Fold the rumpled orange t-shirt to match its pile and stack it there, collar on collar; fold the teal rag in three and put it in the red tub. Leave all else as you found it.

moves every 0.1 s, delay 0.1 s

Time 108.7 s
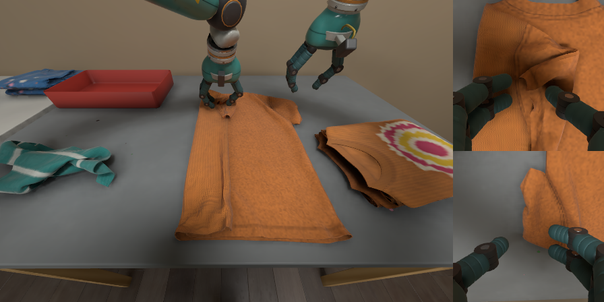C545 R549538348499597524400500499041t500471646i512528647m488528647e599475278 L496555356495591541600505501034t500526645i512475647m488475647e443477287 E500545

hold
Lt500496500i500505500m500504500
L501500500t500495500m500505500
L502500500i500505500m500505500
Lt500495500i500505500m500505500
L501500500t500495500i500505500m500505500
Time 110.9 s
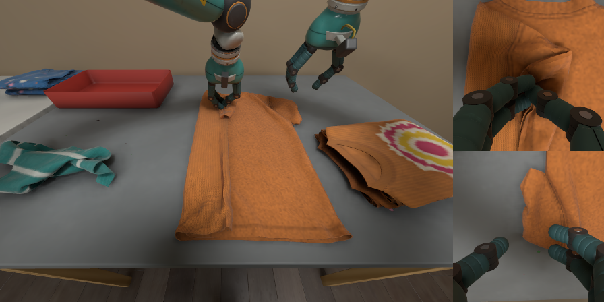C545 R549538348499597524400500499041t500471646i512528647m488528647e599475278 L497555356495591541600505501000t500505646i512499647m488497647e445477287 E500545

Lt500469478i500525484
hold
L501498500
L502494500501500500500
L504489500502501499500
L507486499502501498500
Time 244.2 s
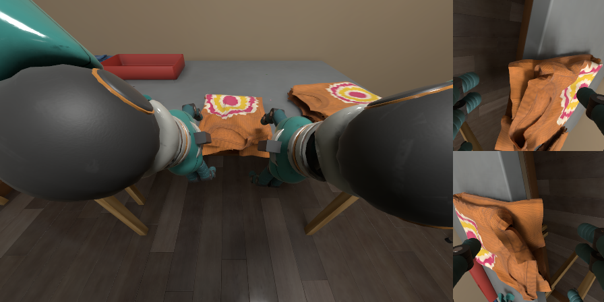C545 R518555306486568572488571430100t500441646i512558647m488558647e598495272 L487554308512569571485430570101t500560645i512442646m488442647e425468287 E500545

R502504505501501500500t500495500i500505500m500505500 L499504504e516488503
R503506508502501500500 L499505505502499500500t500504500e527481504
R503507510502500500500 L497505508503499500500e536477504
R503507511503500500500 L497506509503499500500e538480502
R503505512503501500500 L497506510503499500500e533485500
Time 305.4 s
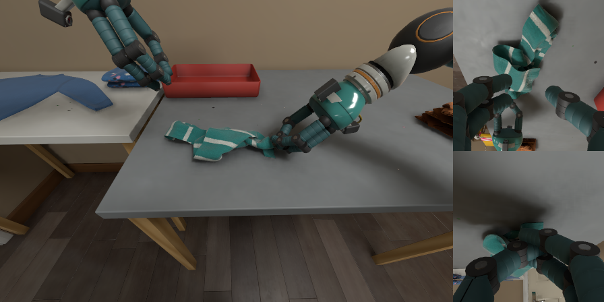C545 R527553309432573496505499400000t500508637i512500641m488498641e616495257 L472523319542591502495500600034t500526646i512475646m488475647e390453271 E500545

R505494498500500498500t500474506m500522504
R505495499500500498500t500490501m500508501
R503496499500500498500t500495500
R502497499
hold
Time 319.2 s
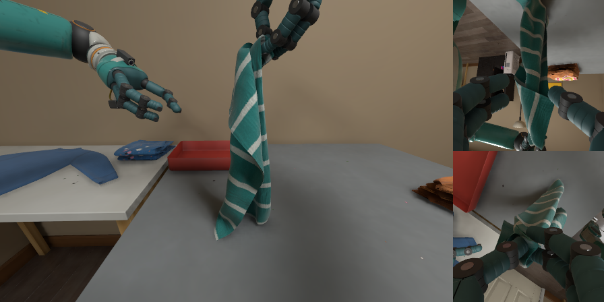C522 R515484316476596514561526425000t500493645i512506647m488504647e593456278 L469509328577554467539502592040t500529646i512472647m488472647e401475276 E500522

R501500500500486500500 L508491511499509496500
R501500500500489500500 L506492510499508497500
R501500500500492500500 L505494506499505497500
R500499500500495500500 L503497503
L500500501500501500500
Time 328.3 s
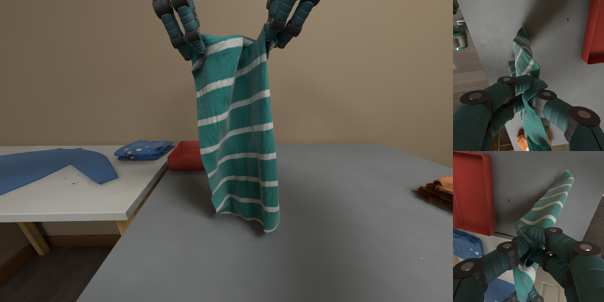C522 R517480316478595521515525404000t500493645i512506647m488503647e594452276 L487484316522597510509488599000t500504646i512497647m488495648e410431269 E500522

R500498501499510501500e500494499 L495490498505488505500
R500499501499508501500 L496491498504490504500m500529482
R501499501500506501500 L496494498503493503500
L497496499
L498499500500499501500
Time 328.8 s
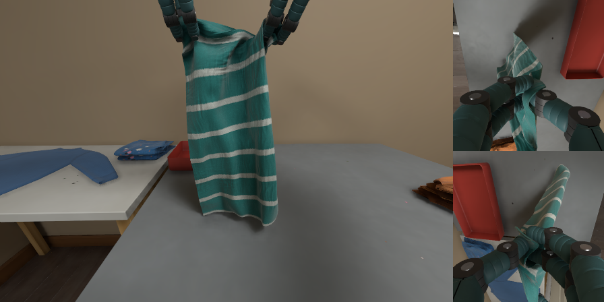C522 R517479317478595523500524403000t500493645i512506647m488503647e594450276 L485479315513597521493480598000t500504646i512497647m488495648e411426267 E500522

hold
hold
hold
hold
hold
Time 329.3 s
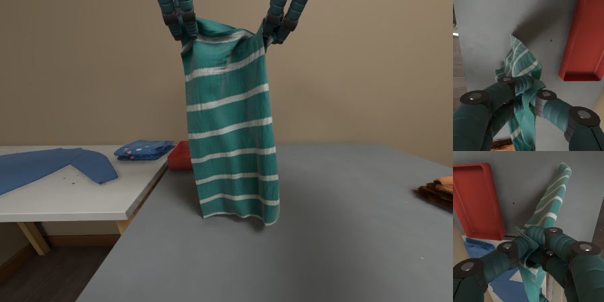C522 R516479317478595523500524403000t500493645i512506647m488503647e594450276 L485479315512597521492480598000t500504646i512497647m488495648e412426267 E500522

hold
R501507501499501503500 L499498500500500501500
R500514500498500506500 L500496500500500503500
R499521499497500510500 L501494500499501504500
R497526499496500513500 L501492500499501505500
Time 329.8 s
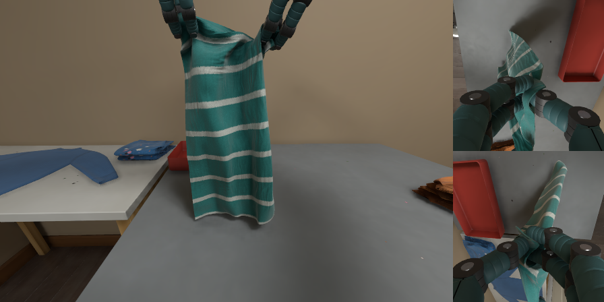C522 R516482316474594522499522403000t500493645i512506647m488503647e596453276 L485479315510597521492479598000t500504646i512497647m488495648e413425267 E500522

R495529499496499515500 L501492500500500506500
R495529499497499514500 L501491499500500506500
R497525499497500511500 L500492500500500505500
R499520499497500508500 L499493500500500504500
R502513501498500504500
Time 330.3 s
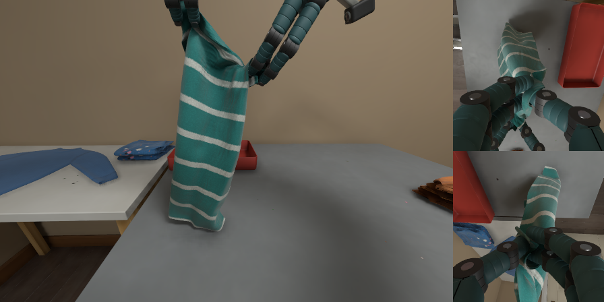C522 R511494315450585516496516401000t500493645i512506647m488503646e604468273 L486476315500598521495479598000t500504646i512497646m488495648e419422268 E500522

R504509501
hold
hold
hold
Rt500525484i500479488m500481488
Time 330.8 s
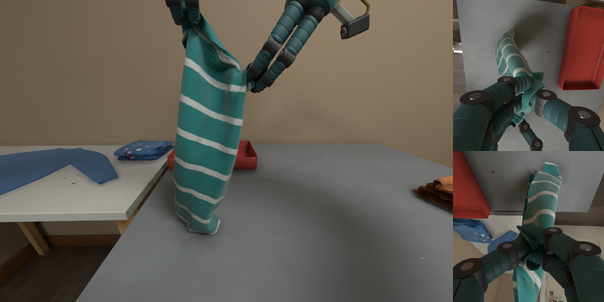C522 R511495315446583515496515401000t500493644i512506647m488503646e605470272 L486475315498598521495479598000t500504646i512497646m488495648e421422268 E500522

Rt500507494i500496495m500498496
Rt500486500i500515499m500517500
Rt500479501i500520500m500522500
Rt500476503i500521501m500522501
Rt500487502i500512501m500512501
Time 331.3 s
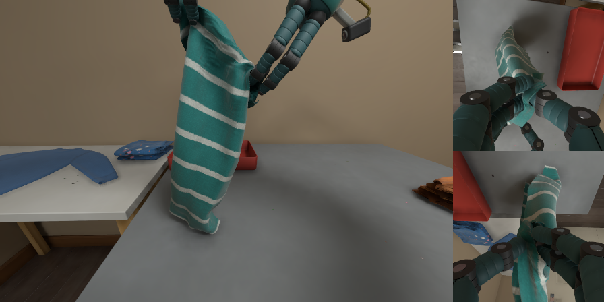C522 R512497315447584515495514401022t500480644i512519646m488519646e605471272 L485474315498598521495479598000t500504646i512497646m488495648e420421267 E500522

Rt500496501i500504501
Rt500501500m500500501
Ri500499500m500499500
hold
hold
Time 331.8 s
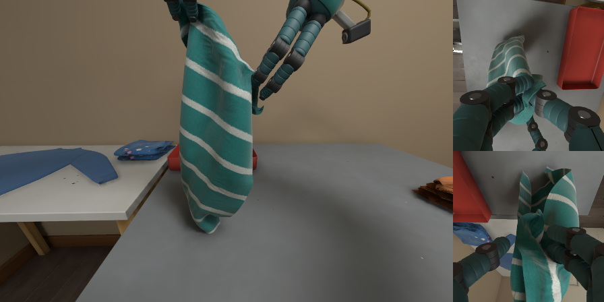C522 R512497315448584515495514401037t500472645i512527647m488527647e605471272 L485474315499598521495479598000t500504646i512497646m488495648e420422268 E500522

hold
hold
hold
R506497500500500502500
R513493500500500504500
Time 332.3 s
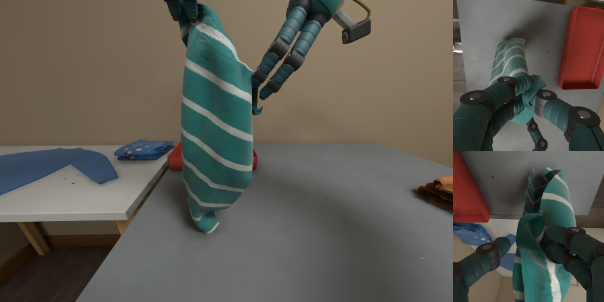C522 R512497315448584515495514401036t500473645i512526647m488526647e605471272 L485474315499598521495479598000t500504646i512497646m488495648e420422268 E500522

R520491500500500506500
R523492499500500508500
R524497499500499510500e523506479
R523502500499498510500
R522506500498498511500
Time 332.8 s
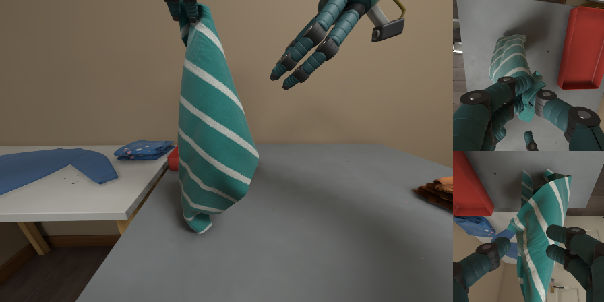C522 R522493315437577514494513401036t500473645i512526647m488526647e615473264 L486474315499598521495479598000t500504646i512497646m488495648e420422268 E500522

R521512499497498512500
R520517499497498512500
R520521499498498511500
R518526498498497511500
R516530498498498511500
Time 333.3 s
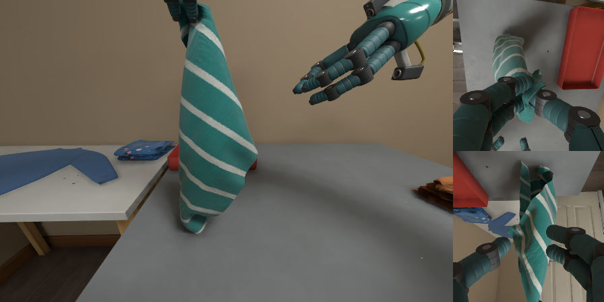C522 R533500315422562509495508400036t500473645i512526647m488526647e624483253 L485474315499598521495479598000t500504646i512497646m488495648e420422268 E500522

R513528499498498509500
R509521499499499507500
R504512499
hold
hold
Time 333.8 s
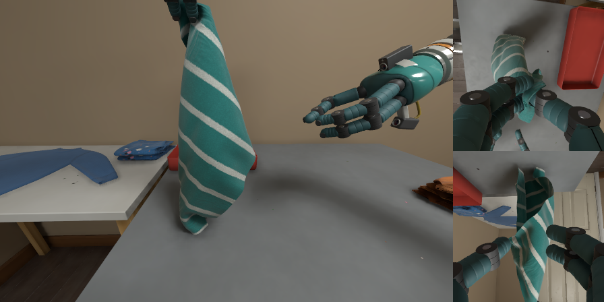C522 R539512314413549505497505400036t500473645i512526647m488526647e626495246 L486474315499598521495479598000t500504646i512497646m488495648e420422268 E500522

hold
hold
hold
hold
hold
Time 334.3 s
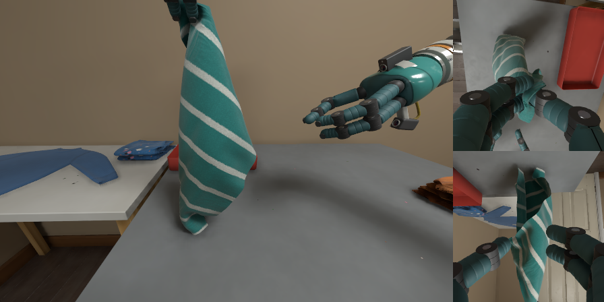C522 R539512314413550505497505400036t500473645i512526647m488526647e626495246 L485474315499598521495479598000t500504646i512497646m488495648e420422268 E500522

hold
hold
hold
hold
hold
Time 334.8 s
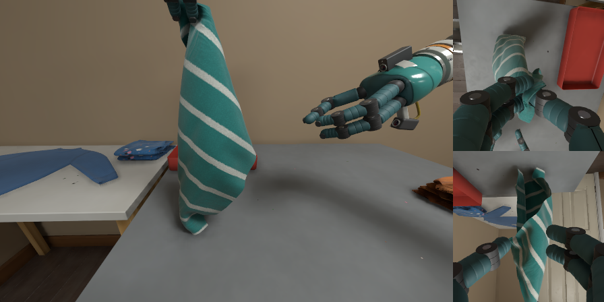C522 R539512314413550505497505400036t500473645i512526647m488526647e626495246 L486474315499598521495479598000t500504646i512497646m488495648e420422268 E500522

hold
hold
hold
hold
hold
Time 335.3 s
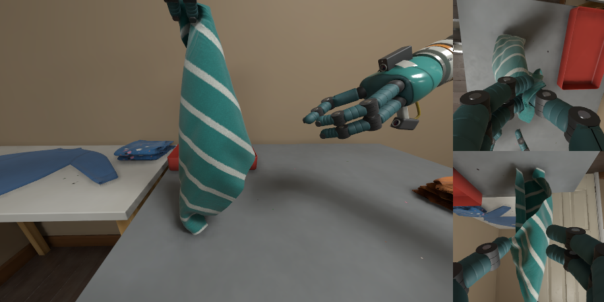C522 R539512314413550505497505400036t500473645i512526647m488526647e626495246 L486474315499598521495479598000t500504646i512497646m488495648e420422268 E500522

hold
hold
hold
hold
hold
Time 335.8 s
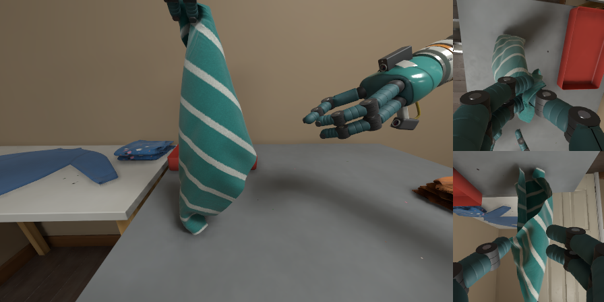C522 R539512314413550505497505400036t500473645i512526647m488526647e626495246 L486474315499598521495479598000t500504646i512497646m488495648e420422268 E500522

hold
hold
hold
hold
hold
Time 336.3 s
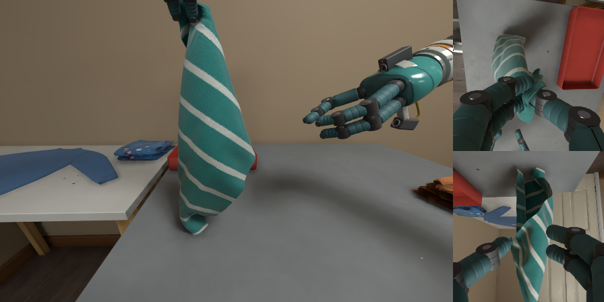C522 R539512314413550505497505400036t500473645i512526647m488526647e626495246 L485474315499598521495479598000t500504646i512497646m488495648e420422268 E500522

L500500500500501500500
L500500500500504500500
L501499500500507500500
R500501500499499500500 L501499499500511500500
L500499499500515500500
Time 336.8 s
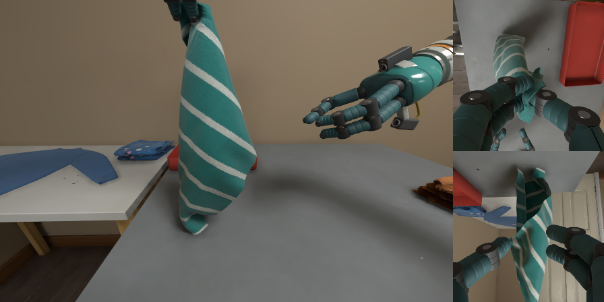C522 R539512314413550505497505400036t500473645i512526647m488526647e626495246 L486474315500598521503479598000t500504646i512497646m488495648e419422268 E500522

R500501501500500500500 L500499499500516500500
L500499498500516500500
R500501500 L501499498500517500500e495502499
L501499499500517500500
R500501500 L501499499500516500500
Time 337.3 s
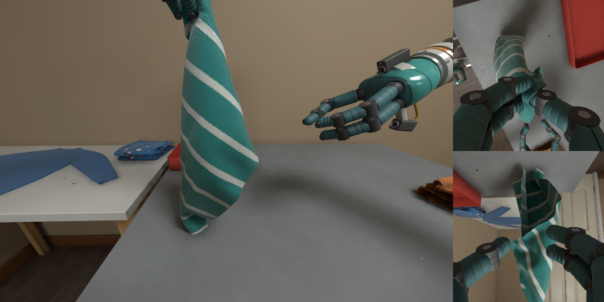C522 R539513314413550505497504400036t500473645i512526647m488526647e625495247 L486474314507598520532479592000t500504646i512498646m488494648e416424268 E500522

L501500499499516499500
R500501500 L501499499500516499500
L501499499500516500500
R500501500 L501499498500516500500
L501499499500517500500
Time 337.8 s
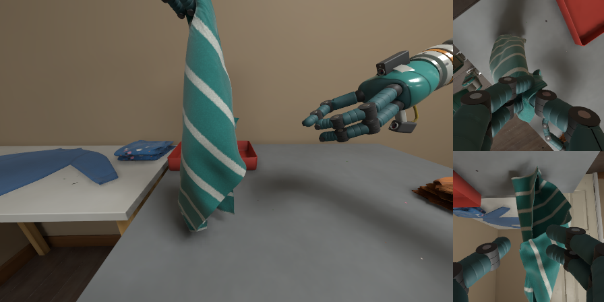C522 R539513314413550505497504400036t500473645i512526647m488526647e625495247 L487473313513598516561479577000t500504646i512498646m488494648e414427269 E500522

R500501500 L501499499500517500500
R500501500 L501499499500516500500
R500501500e501497501 L501499499500516500500
R500501500 L501499499500516500500
L501499499500516500500
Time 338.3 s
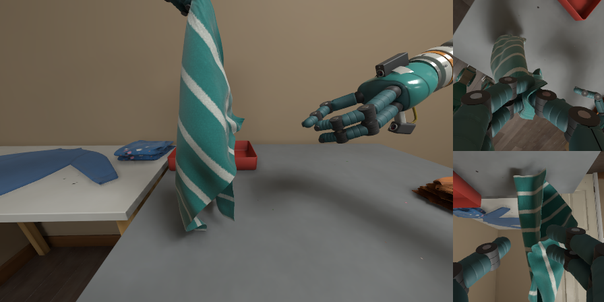C522 R539514314413550505497504400036t500473645i512526647m488526647e626495247 L488473313517598512580479557000t500504646i512498646m488494648e413430270 E500522

R500501500500499500500 L501498498500516500500e500501501
L501499499500516500500
R500501500 L501499499500516500500
L501499499500517500500
R500501500 L501499499500516500500
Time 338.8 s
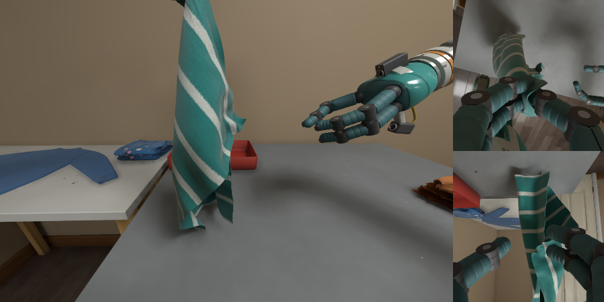C522 R539514314413550504498504400036t500473645i512526647m488526647e626495247 L488472312520598506593479530000t500504646i512498646m488494648e413431271 E500522

L501499499500513500500
L500500499500509500500
L500500500500505500500
hold
hold
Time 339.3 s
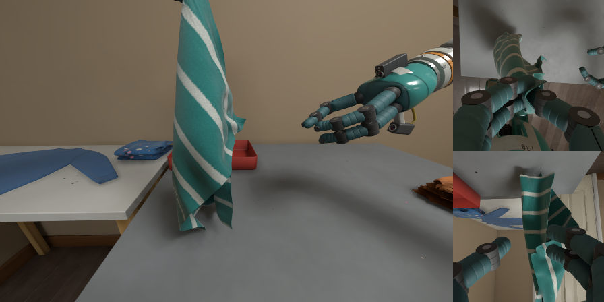C522 R539514314413550504498504400036t500473645i512526647m488526647e626495247 L488471312521598503597479513000t500504646i512499646m488494648e414433273 E500522

hold
hold
hold
hold
hold
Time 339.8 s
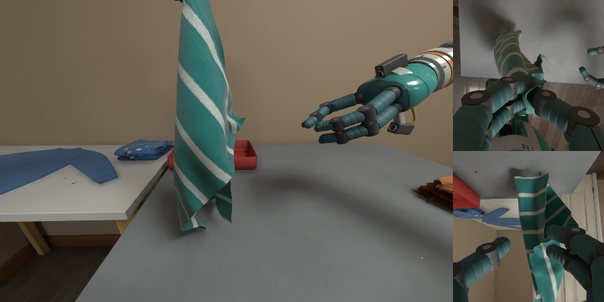C522 R539514314413550504498504400036t500473645i512526647m488526647e626495247 L488471312521598503597479513000t500504646i512499646m488494648e414433273 E500522

hold
hold
hold
hold
hold
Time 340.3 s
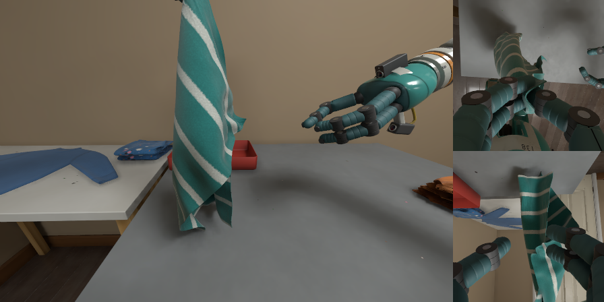C522 R539514314413550504498504400036t500473645i512526647m488526647e626495247 L488471312521598503597479513000t500504646i512499646m488494648e414433273 E500522

hold
hold
hold
hold
hold
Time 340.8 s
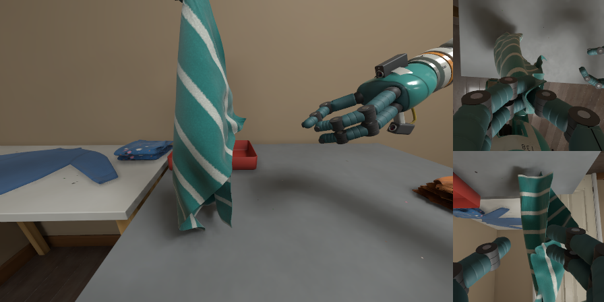C522 R539514314413550504498504400036t500473645i512526647m488526647e626495247 L488471312521598503597479513000t500504646i512499646m488494648e414433273 E500522

hold
hold
hold
hold
R498498501500498500500t500498500i500502500m500502500 L501500500500503500500
R496496502500496499500 L501499501500507500500
